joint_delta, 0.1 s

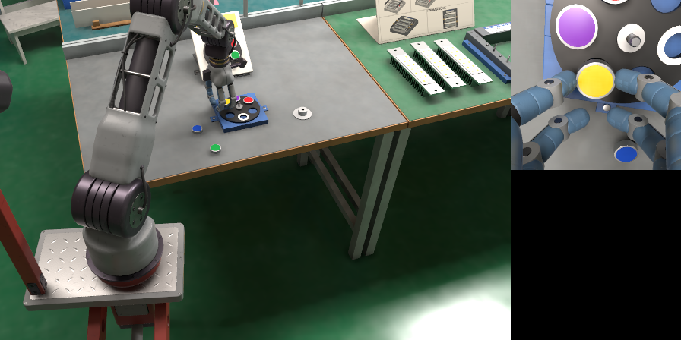R joints 23 43 91 0 46 131, 864 -237 47, 0 0 -100, -90 -44 0, 29, tips 18 -22 146, 18 23 146, -18 17 145, -18 -14 145. Torso joints 366. Base. Camera -435 -231 1084, 69 -6 -72, -8 -100 1

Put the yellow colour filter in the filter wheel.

R500503503500494500485t500502499i500497499m500504501r500496501 B500500500
